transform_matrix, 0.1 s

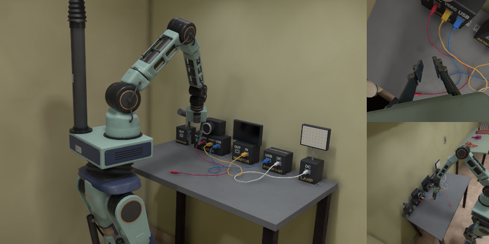R 537 150 121, 17 22 -96, 81 -58 1, 32. Base. Camera -739 -1266 687, 63 74 -24, 77 -64 3
matrix: 0.560 0.812 0.165 0.537 0.781 -0.584 0.221 0.150 0.276 0.005 -0.961 0.121; gripper: 0.032
base: 0.000 0.000 0.000

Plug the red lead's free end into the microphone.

matrix: 0.385 0.919 0.088 0.505 0.895 -0.395 0.209 0.134 0.227 -0.001 -0.974 0.120
